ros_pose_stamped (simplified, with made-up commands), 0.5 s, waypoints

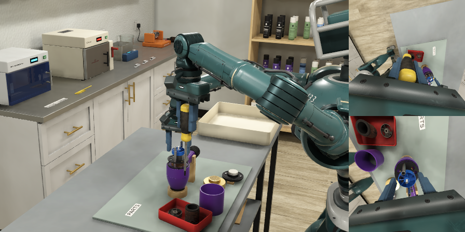R 535 -5 1004, 0 -1 -100, 100 -8 0, 57. L 428 298 1215, 0 1 -100, 88 -47 0, 29. Base. Camera 149 1352 1622, 27 -90 -33, -96 -29 2
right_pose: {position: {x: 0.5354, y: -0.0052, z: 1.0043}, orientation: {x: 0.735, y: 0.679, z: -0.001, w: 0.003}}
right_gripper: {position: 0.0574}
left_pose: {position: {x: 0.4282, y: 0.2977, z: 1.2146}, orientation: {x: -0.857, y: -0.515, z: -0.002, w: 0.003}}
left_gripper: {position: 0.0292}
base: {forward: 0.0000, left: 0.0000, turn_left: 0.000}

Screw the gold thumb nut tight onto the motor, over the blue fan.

right_pose: {position: {x: 0.5470, y: -0.0434, z: 1.0443}, orientation: {x: 0.829, y: 0.559, z: -0.001, w: 0.003}}
right_gripper: {position: 0.0512}
left_pose: {position: {x: 0.4283, y: 0.2972, z: 1.2149}, orientation: {x: -0.857, y: -0.515, z: -0.002, w: 0.003}}
left_gripper: {position: 0.0010}
base: {forward: 0.0001, left: 0.0000, turn_left: 0.000}
